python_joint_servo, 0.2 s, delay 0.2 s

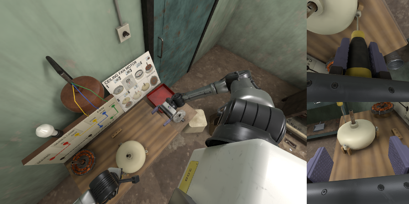R joints -17 62 -33 106 -20 46 -133, 277 -254 1000, 26 96 -9, 96 -26 0, 94. L joints 71 35 -114 131 -126 76 -50, 291 118 1017, 0 1 -100, -44 90 1, 29. Torso joints 546. Base. Camera 193 -52 1674, 23 -37 -90, -85 -53 0
right.servo_j([-0.297, 1.076, -0.569, 1.855, -0.341, 0.798, -2.319])
right.gripper.move(0.094)
left.servo_j([1.245, 0.603, -1.996, 2.286, -2.193, 1.333, -0.865])
left.gripper.move(0.029)
torso.move(0.546)
base.move(0.000, 0.000, 0.000)

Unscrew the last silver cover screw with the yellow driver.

right.servo_j([-0.298, 1.077, -0.569, 1.854, -0.340, 0.799, -2.320])
left.servo_j([1.059, 0.660, -1.798, 2.288, -2.239, 1.450, -0.007])
left.gripper.move(0.000)
